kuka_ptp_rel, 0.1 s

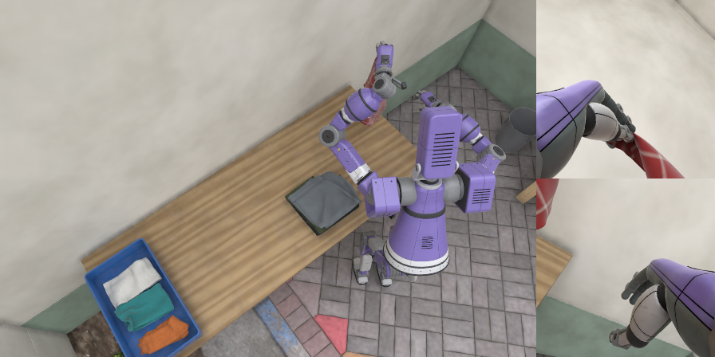R joints 77 44 -52 91 38 -42 27, 670 -183 151, 38 9 -92, 87 30 39, 49, tips 15 15 124, 21 79 125, 4 79 125, -12 79 122. L joints 128 36 -49 101 38 -75 45, 604 119 661, 80 -12 -58, -58 8 -81, 0, tips 14 -46 125, 22 -55 127, 1 -51 125, -13 -47 122. Torso joints 425. Base. Camera -575 621 1983, 43 1 -90, -7 -100 -5

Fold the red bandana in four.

R: PTP_REL {A1 -0.05, A2 0.09, A3 0.03, A4 0.11, A5 0.01, A6 0.01, A7 0.03}
R: GRIP(49.2)
L: PTP_REL {A1 0.06, A2 -0.04, A3 -0.01, A4 0.07, A5 -0.02, A6 -0.10, A7 0.04}
SET_base({forward -9.2, left 11.7, turn_left 0.85})
